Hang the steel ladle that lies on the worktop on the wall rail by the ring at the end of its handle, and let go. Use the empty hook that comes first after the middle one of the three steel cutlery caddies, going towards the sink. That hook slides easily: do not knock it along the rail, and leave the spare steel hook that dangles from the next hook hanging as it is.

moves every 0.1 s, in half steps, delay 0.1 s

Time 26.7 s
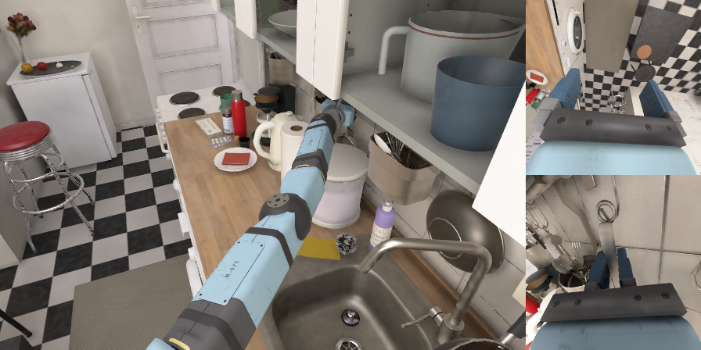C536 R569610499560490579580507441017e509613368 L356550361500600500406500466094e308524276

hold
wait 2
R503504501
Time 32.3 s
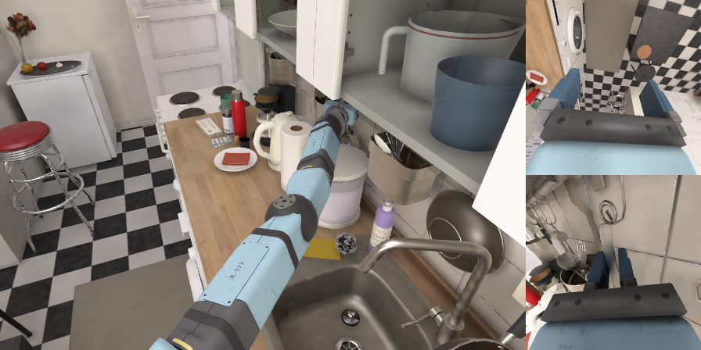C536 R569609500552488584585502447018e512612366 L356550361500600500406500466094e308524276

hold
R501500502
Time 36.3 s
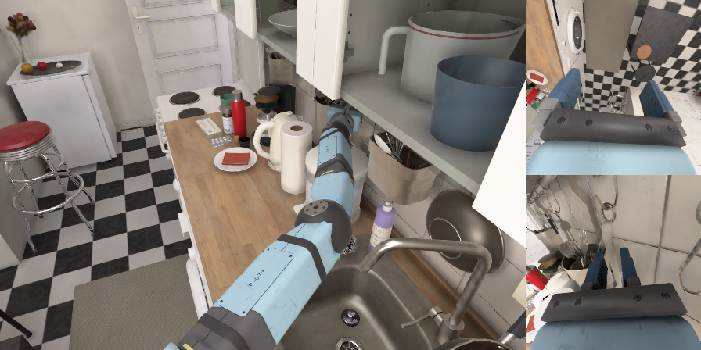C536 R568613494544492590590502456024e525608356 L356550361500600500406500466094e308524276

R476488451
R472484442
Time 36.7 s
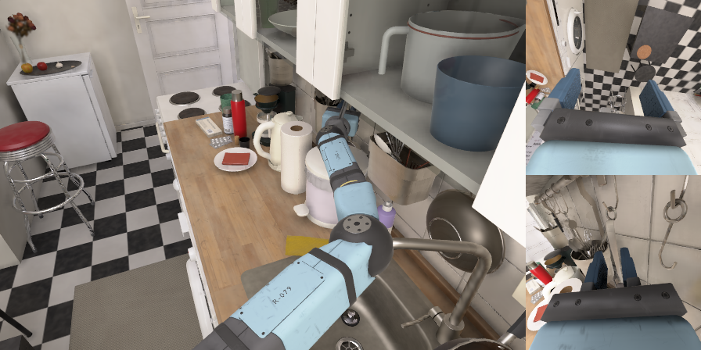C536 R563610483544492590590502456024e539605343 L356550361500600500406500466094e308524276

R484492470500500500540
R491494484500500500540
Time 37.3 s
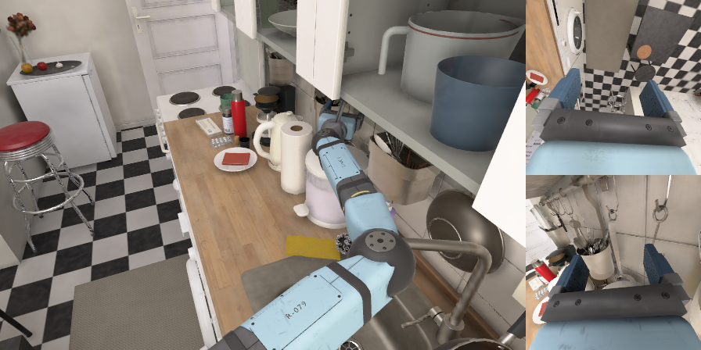C536 R560608476544491589590502456094e545606335 L356550361500600500406500466094e308524276

hold
hold
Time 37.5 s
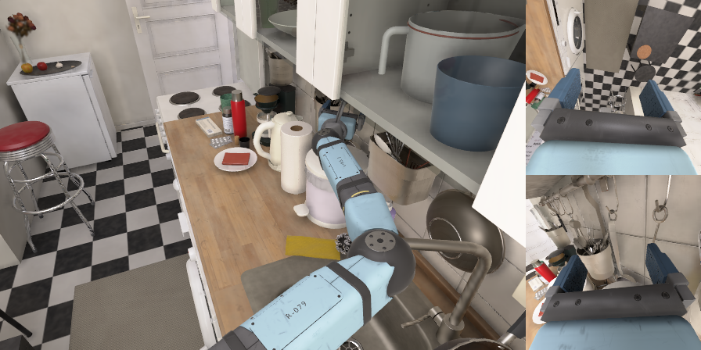C536 R560608476544491589590502456094e545606335 L356550361500600500406500466094e308524276

hold
hold
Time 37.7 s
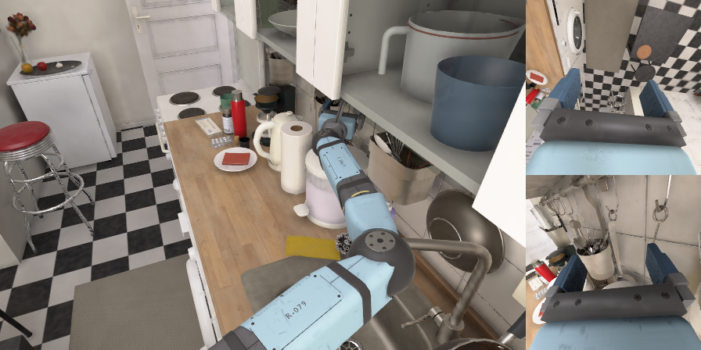C536 R560608477544491589590502456094e545606335 L356550361500600500406500466094e308524276

hold
hold
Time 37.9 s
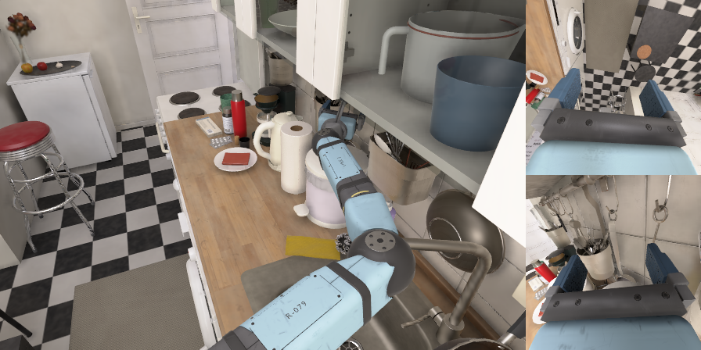C536 R560608477544491589590502456094e545606335 L356550361500600500406500466094e308524276

hold
hold
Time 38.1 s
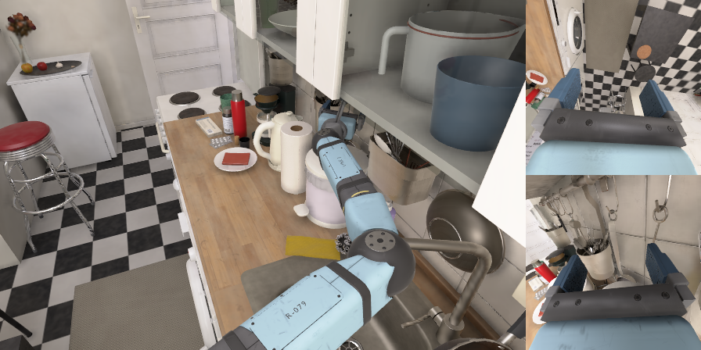C536 R560608477544491589590502456094e545606335 L356550361500600500406500466094e308524276

done
